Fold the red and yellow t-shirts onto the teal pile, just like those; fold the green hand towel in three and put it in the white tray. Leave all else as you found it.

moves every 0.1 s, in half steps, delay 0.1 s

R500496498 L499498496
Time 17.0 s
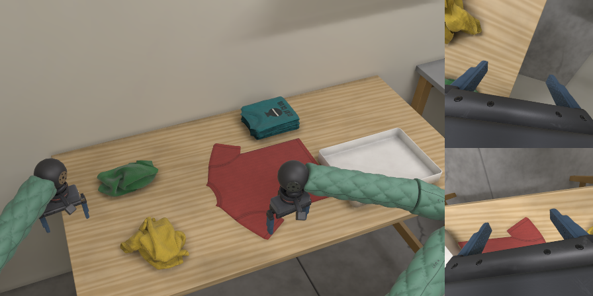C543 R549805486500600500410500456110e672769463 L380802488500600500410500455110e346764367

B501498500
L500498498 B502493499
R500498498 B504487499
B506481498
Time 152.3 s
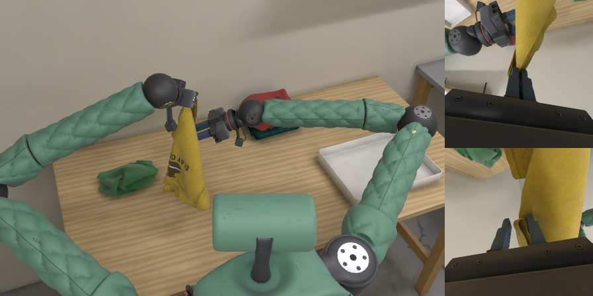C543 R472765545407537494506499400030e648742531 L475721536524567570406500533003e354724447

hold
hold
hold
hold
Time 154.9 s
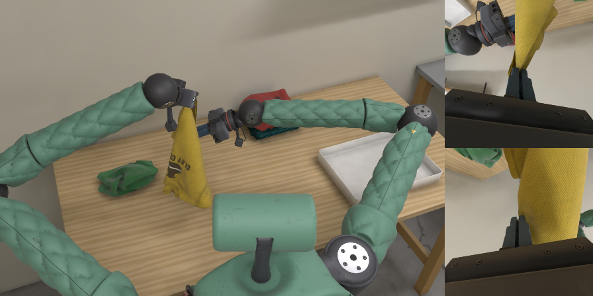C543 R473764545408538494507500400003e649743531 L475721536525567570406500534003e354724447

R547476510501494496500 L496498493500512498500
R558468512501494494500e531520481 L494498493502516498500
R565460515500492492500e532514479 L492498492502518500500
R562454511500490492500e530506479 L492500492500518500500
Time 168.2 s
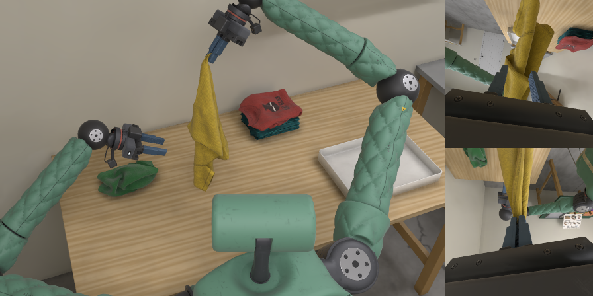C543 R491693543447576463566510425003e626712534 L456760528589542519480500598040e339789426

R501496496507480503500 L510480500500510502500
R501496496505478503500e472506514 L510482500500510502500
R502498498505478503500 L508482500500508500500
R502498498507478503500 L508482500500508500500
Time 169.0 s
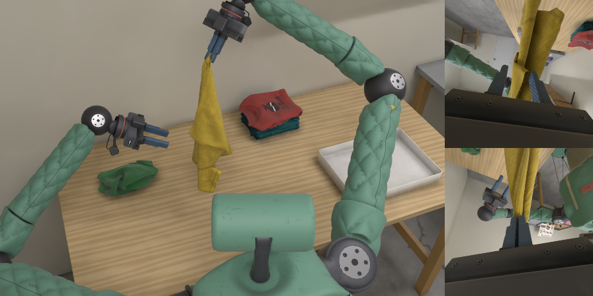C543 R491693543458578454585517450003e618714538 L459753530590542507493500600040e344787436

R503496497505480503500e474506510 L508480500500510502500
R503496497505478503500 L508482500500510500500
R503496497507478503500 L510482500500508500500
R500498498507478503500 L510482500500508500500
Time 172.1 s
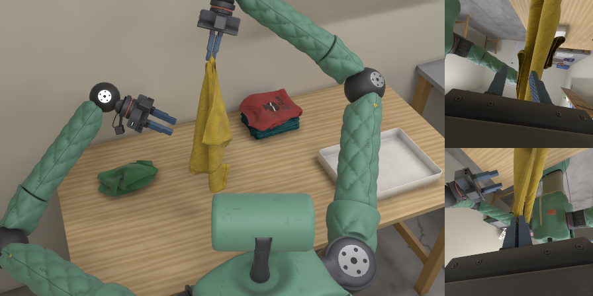C543 R492693544477582448597526497003e606716542 L463743531589544488513500599040e351782450

L510502498500500500494
L522506497
L534512499
L543518499
L548520496
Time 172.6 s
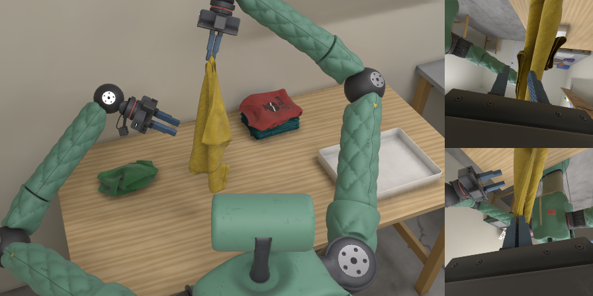C543 R492693544477582448597526497003e606716542 L469746531589543488513500599034e353784452

L548520496e519512522
L548520496e519510522
L546520494e516510519
L545520492e519516520
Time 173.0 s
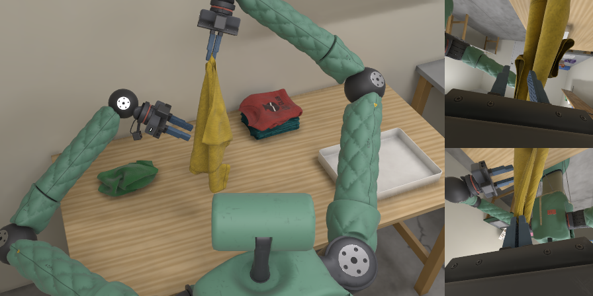C543 R492693544476582448597526497003e606716542 L479750531589544488513500599034e356786456

L543518493e521516522
L540516493e518516518
L537514492e516516515
L527512494e516512515
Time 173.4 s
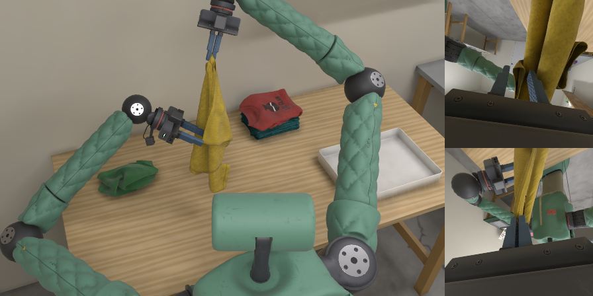C543 R492693544476582448597526497003e606716542 L488755530589544488513500599034e359788459

L518508496
L509502496
hold
hold
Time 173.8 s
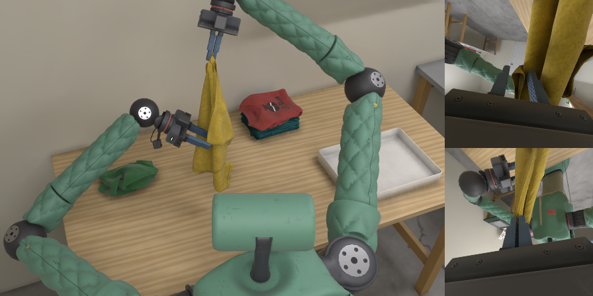C543 R492693544476582448597526497003e606716542 L491757529589544488513500599034e359788460

hold
hold
hold
L497496497
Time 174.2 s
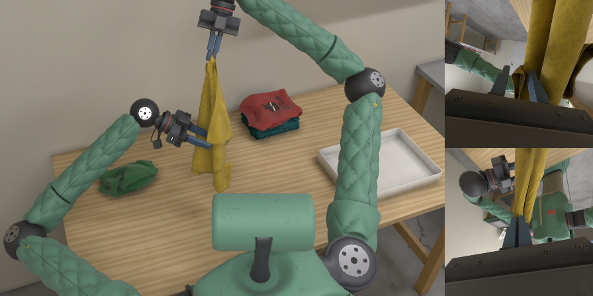C543 R492693544476582448597526497003e606716542 L491757529589544488513500599034e359788460

hold
hold
hold
hold
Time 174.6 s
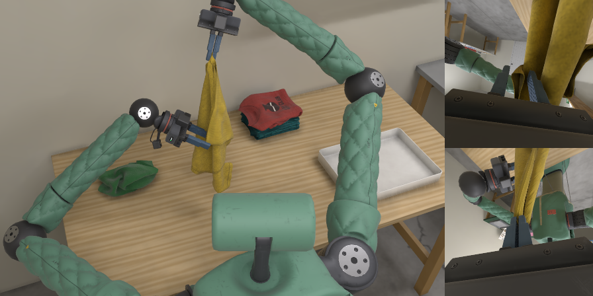C543 R492693544476582448597526497003e606716542 L491757529589544488513500599034e359788459

hold
hold
hold
hold
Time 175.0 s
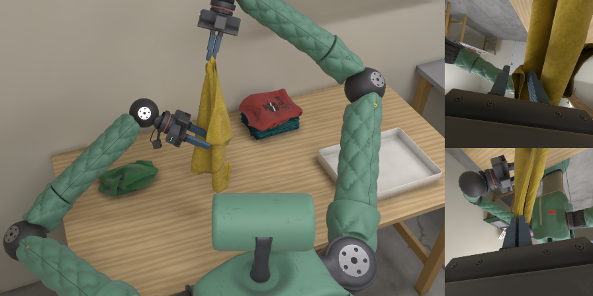C543 R492693544476582448597526497003e606716542 L491757529589544488513500599034e359788459

hold
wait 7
L505498497
L507498496
L509496496
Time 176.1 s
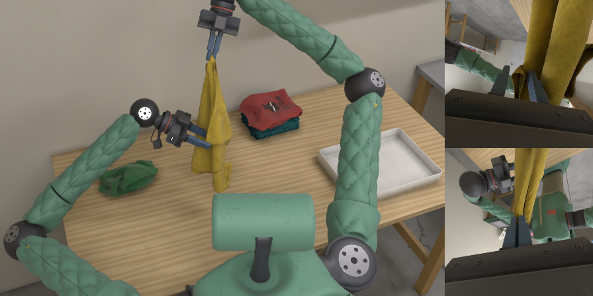C543 R492693544476582448597526497003e606716542 L492757529589544488513500599034e360788460

L509496496
hold
hold
hold
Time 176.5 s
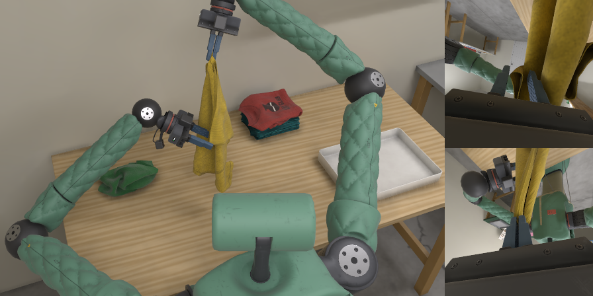C543 R492693544476582448597526497003e606716542 L493757529589544488513500599034e360788461

hold
L499496496500500500466
hold
hold
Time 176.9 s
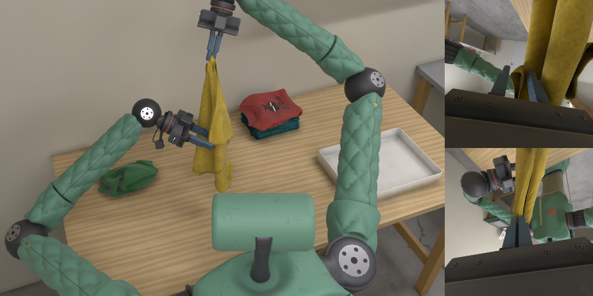C543 R492693544476582448597526497003e606716542 L493757529589544488513500599012e360788460

L502498498
hold
hold
hold
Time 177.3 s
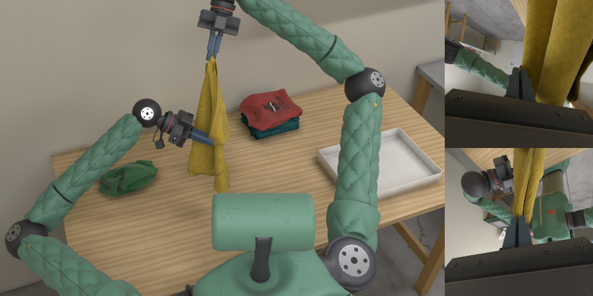C543 R492693544476582448597526497003e606716542 L493757529589544488513500599003e360788461

hold
hold
hold
hold
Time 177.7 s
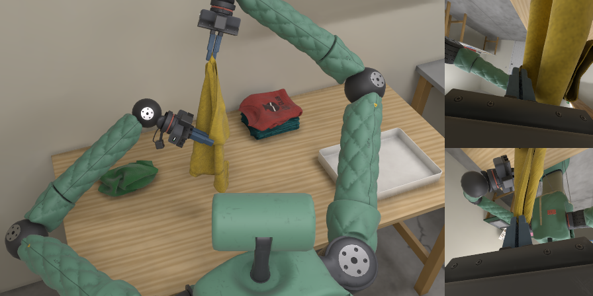C543 R492693544476582448597526497003e606716542 L493757529589544488513500599003e360788461

hold
hold
hold
hold
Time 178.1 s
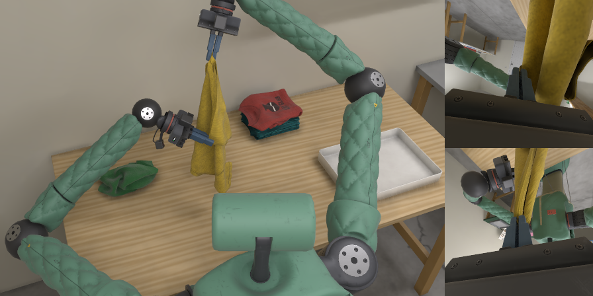C543 R492693544476582448597526497003e606716542 L493757529589544488513500599003e360788461

hold
hold
hold
hold
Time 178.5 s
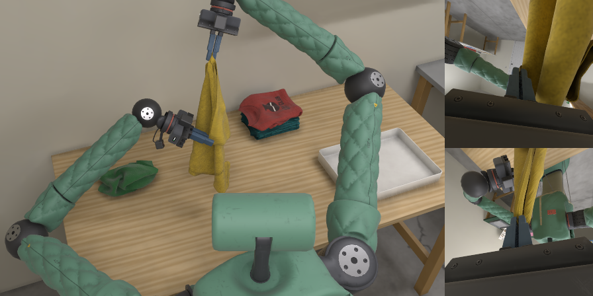C543 R492693544476582448597526497003e606716542 L493757529589544488513500599003e360788461

hold
hold
hold
hold
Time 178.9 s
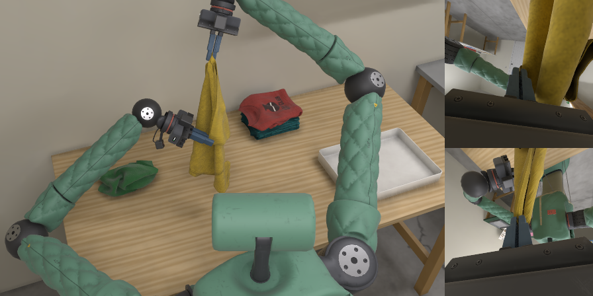C543 R492693544476582448597526497003e606716542 L493757529589544488513500599003e360788461

hold
hold
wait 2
R506498499500504498500 L490494494501498504500
R512498499501510496500 L482492492501496506500
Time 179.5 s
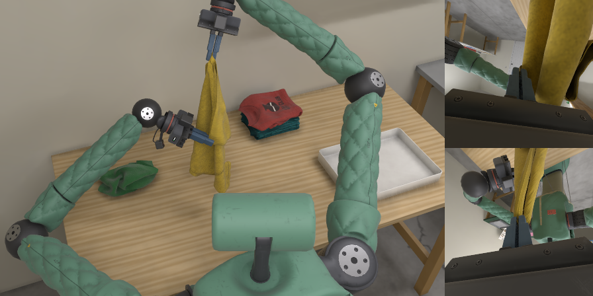C543 R492693544476582448597525496003e607716542 L492757529589544489513500599003e360788460

R519500502501518496500 L473486488502494508500
R523502503501524494500e529498492 L466484485500492510500
R526506505501526494500 L462480486501490512500
R526506505502524491500 L464480487501492512500e479462480
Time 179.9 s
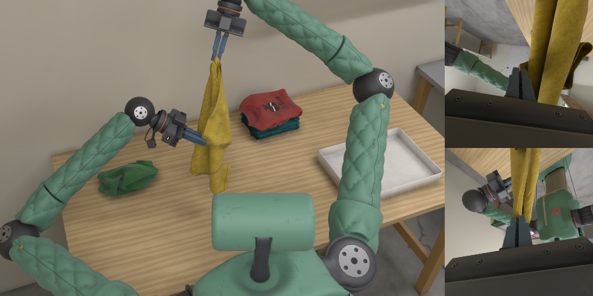C543 R497694545472583453596521481003e614715539 L486754527586551494507500600003e355782455

R524508507502524491500 L465478489501492514500e479464480
R524508507500526492500 L465478491499490515500e482468482
R526508507500526492500 L470476492501490512500e489470488
R528510504502526491500 L474474493501490512500e492470492
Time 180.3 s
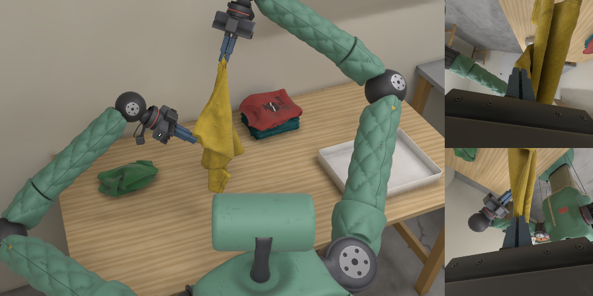C543 R502697547469586458592515464003e622715536 L479750525581558499500500600003e350774451

R528510504502526491500 L477474497501490512500e495468495
R528510504501526494500 L481474498501492512500e495468497
R526510507501526494500 L486472501499492515500
R526512507500526492500 L490470502499490515500
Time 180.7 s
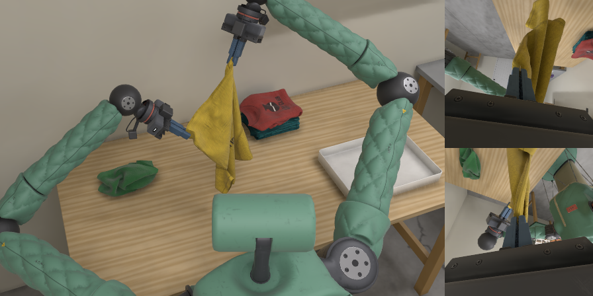C543 R508700549466588466583511445003e630715533 L474744525574567505493500600003e349765449

R526514507500526492500 L493468504498488517500
R528514506500524492500e525502491 L493470504498488519500
R528514504501526494500 L491466506496488521500
R528516504501526494500 L489462506496488521500
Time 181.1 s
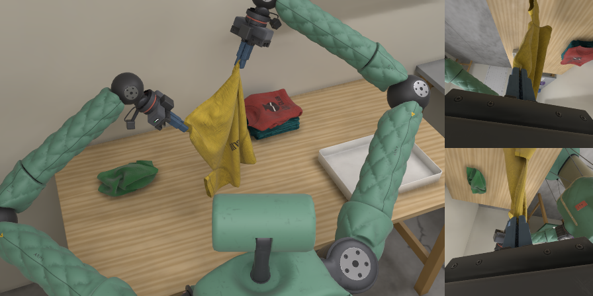C543 R514704551465590472573507432003e637715530 L473738527565576509485501599003e350753451

R526520507500526492500 L491462506496488519500
R526520507500526492500 L489460506496488519500
R526520507501526494500 L489458506496488519500
R528522504501526494500 L487456507495488522500
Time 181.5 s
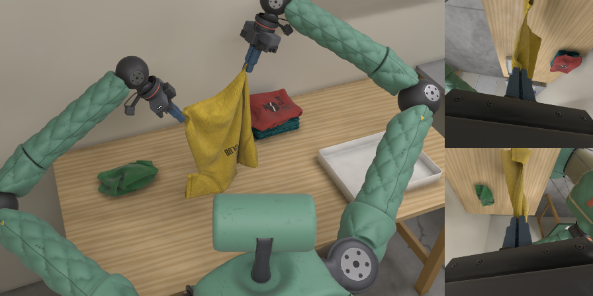C543 R521709553465592479557503418003e644717526 L470729529551585512476501597003e354741454

R528522504500526492500e522506489 L489454506495488522500e526440517
R526522505500524492500e520504489 L489454506496488519500e526442515
R523522503501522494500e517506492 L487456507498490519500e525450513
R519520504501520494500 L489462506497490515500e526458515
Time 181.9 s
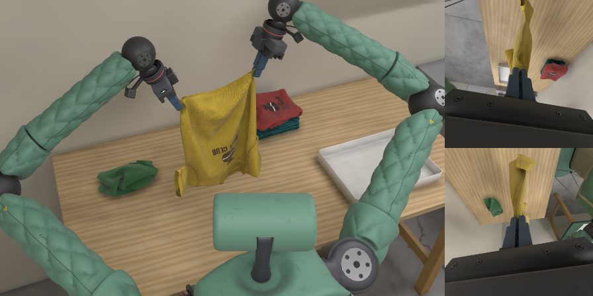C543 R526714555467593485544501410003e650718523 L469721531538591512469500595003e359728456

R515514503501516496500 L491470504497492513500
R511508502502510498500 L494478501498494509500
R504502499500506498500 L496486499501498504500
R499498496
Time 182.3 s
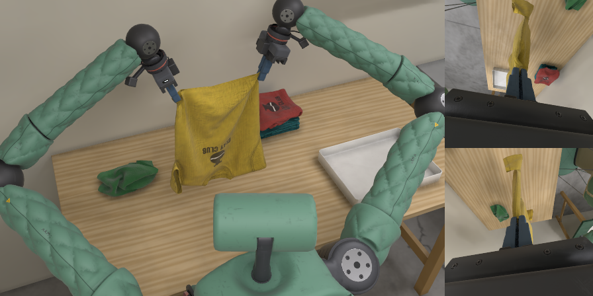C543 R528717556468594488536500407003e652719521 L468717532532594512465500594003e362722457

hold
hold
hold
hold
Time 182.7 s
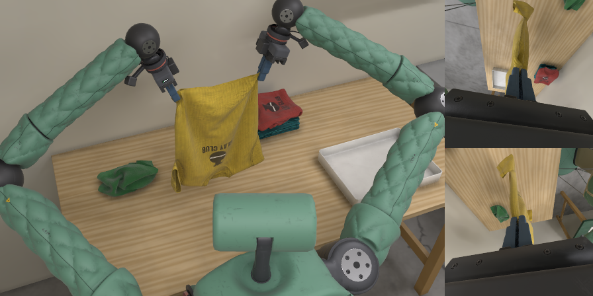C543 R528717555468594488535500406003e652719521 L467717532532594513465499594003e362722457

hold
hold
R497496495
hold
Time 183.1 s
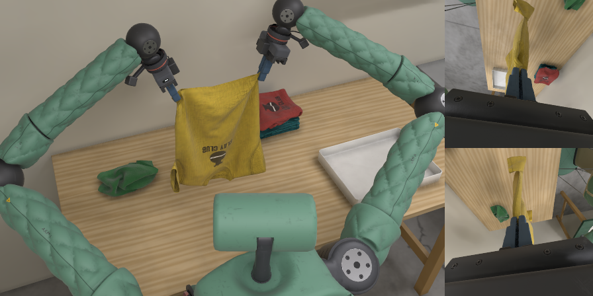C543 R528717555468594488535500406003e652719521 L468717532532594512465499594003e362722457

hold
hold
hold
hold
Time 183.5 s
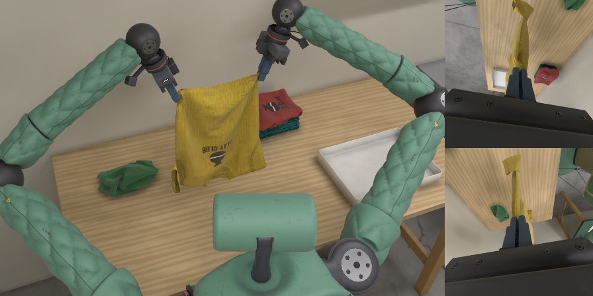C543 R528717555468594488535500406003e652719521 L468717532532594512465499594003e362722457

hold
hold
hold
hold
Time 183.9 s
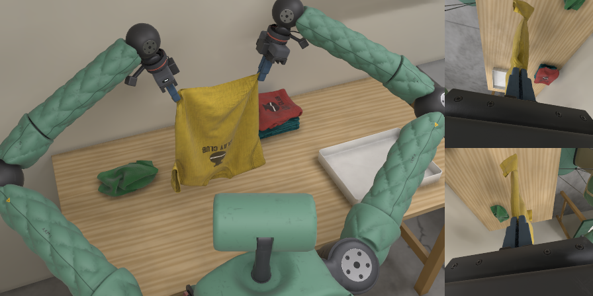C543 R528717555468594488535500406003e652719521 L468717532532594512465499594003e362722457

hold
hold
hold
hold
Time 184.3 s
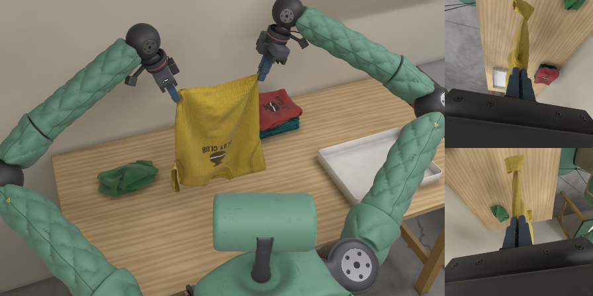C543 R528717555468594488535500406003e652719521 L468717532532594512465499594003e362722457

hold
hold
hold
hold
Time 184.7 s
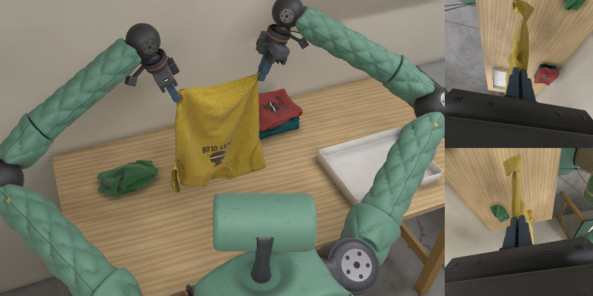C543 R528717555468594488535500406003e652719521 L468717532532594512465499594003e362722457

hold
hold
hold
hold
hold
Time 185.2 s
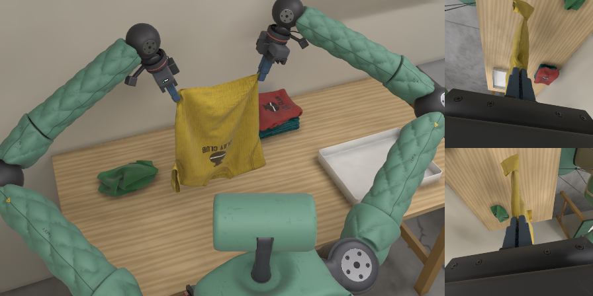C543 R528717555468594488535500406003e652719521 L468717532532594512465499594003e362722457

hold
hold
hold
hold
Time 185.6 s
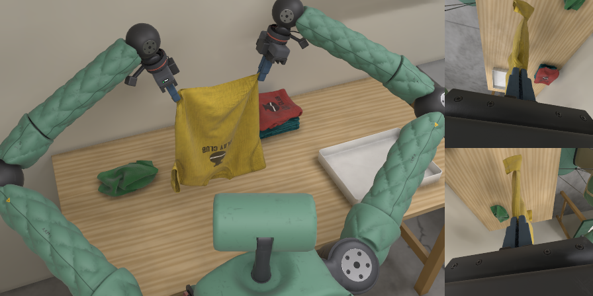C543 R528717555468594488535500406003e652719521 L468717532532594512465499594003e362722457

hold
hold
hold
hold
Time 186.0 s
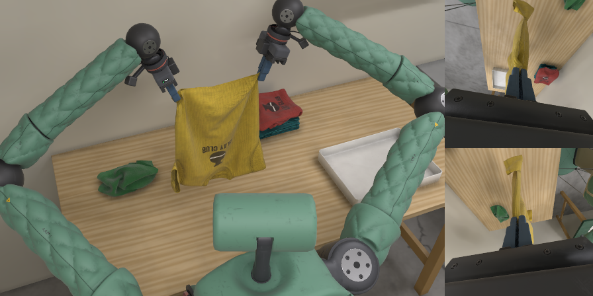C543 R528717555468594488535500406003e652719521 L468717532532594512465499594003e362722457

hold
hold
hold
hold
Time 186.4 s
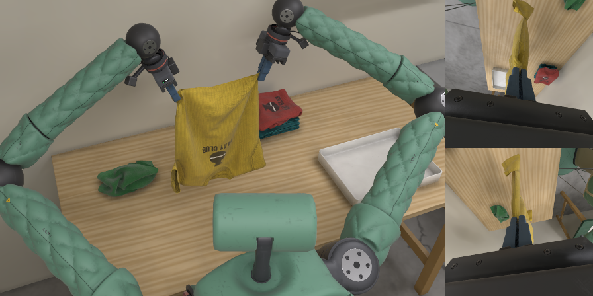C543 R528717555468594488535500406003e652719521 L468717532532594512465499594003e362722457

hold
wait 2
B500497500
B500489500
B500478500
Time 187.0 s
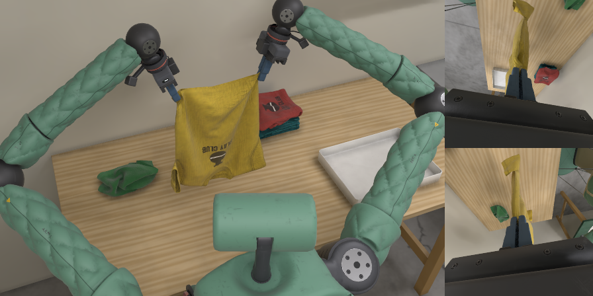C543 R529717556468594488535500406003e654719522 L468717533532594513465499594003e364722458

B500468500
B500459500
B500452500
B500451500
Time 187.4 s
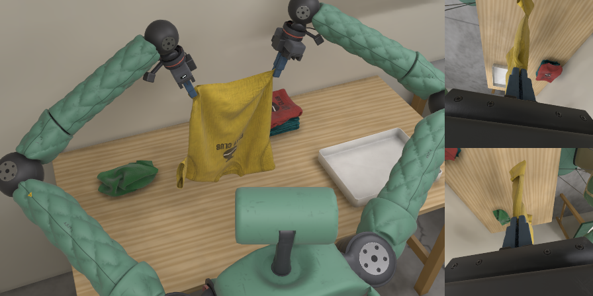C543 R545717562468594488535500406003e670719528 L485717539532594512465499594003e379722464

B500451500
B500454500
B500461500
B500469500
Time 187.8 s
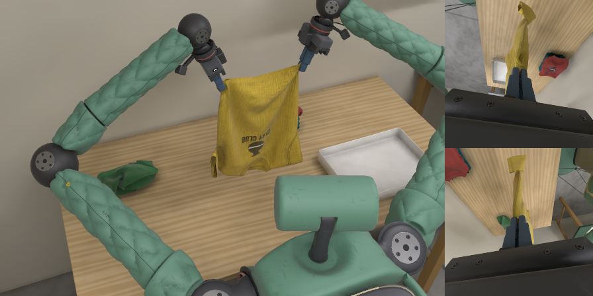C543 R564717569468594488536500407003e687719535 L503717546531594512465499594003e396722469

B500481500
hold
hold
R495496495 L495498495
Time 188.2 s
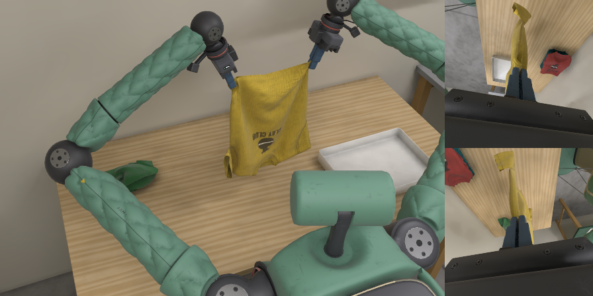C543 R568717570468594488535500406003e691718537 L507717547532594512465499594003e401723471

hold
hold
R514498497500506500500 L510498506498504502500
R515498493502510498500 L505498513498508500500
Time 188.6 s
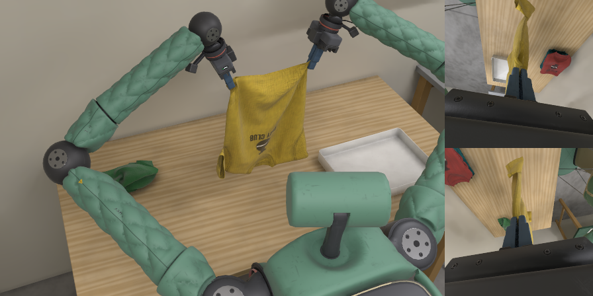C543 R569717570468594488534500406003e693719536 L508717548531594512466500594003e402722472

R516496488503514497500 L500498520498514500500
R515496486501518496500 L499498525500518502500
R519496484501522496500 L504498530501520504500
R523500483501524496500 L510500535499522506500
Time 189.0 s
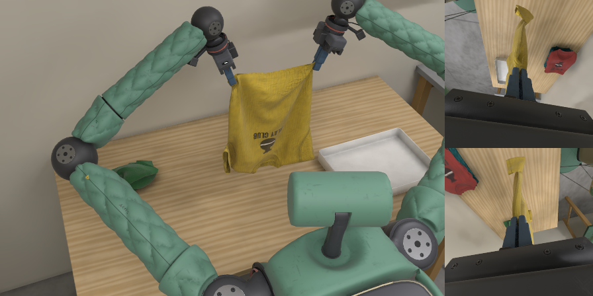C543 R572717568469595493522500402003e696719533 L508717554531595507478500598003e406723478

R525500484501524496500 L510500537499524506500
R523498483501524494500 L512500536501524504500
R518498482501524494500e510494490 L510500537501524504500e539500537
R516500480499524494500e510494490 L510500537501524504500e539482530
